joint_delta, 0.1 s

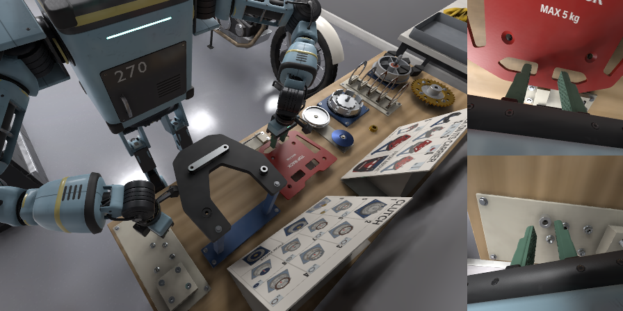R joints 77 45 -88 105 70 -80 -49, 421 -215 47, 0 1 -100, 94 34 0, 28. L joints 89 57 -105 109 75 -69 55, 404 300 47, 1 0 -100, 0 -100 0, 40. Torso joints 504. Base. Camera 717 -216 771, -42 39 -82, 63 77 5

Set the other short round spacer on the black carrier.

R501494480487493522501500 L503502501503500498501500 T499 B500500500
